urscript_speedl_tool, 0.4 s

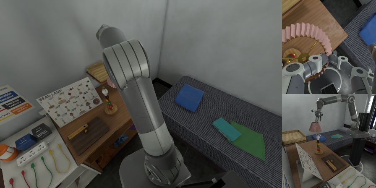R -123 447 693, 21 92 32, 97 -23 2, 0, tips 0 -14 175, 30 95 176, 0 8 177, -30 96 176. Base. Camera 1649, 0 73 69, 100 0 0

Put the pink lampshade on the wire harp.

speedl(in_tool([-0.048, -0.133, -0.199, 0.03, 0.07, -0.27]), a=5)
rq_move(255)
set_thumb([0.000, 0.000, 0.000])
set_index([0.000, 0.000, 0.000])
set_middle([0.000, 0.000, 0.000])
set_ring([0.000, -0.004, 0.003])
set_base([0.000, 0.000, 0.000])
